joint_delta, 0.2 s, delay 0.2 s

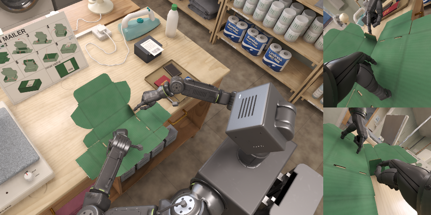R joints 27 37 -36 95 74 -46 -34, 541 -120 897, 18 27 -94, 54 78 33, 0, tips 28 66 80, 25 92 102, 5 34 54, -8 32 50, -18 32 46. L joints 52 41 -78 106 42 -50 28, 489 64 872, 2 -1 -100, -74 67 -2, 55, tips 15 8 102, 13 -82 105, 5 -37 62, -9 -33 56, -18 -32 50. Torso joints 777. Base. Camera 80 405 1945, 32 -46 -83, -74 -66 9

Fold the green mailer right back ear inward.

R552431453459362470625500t500500500i501502498m500500500r500500500l501500500 L497494494488502502495497t502498500i503501501m500500500r500500500l500500501 B500500500
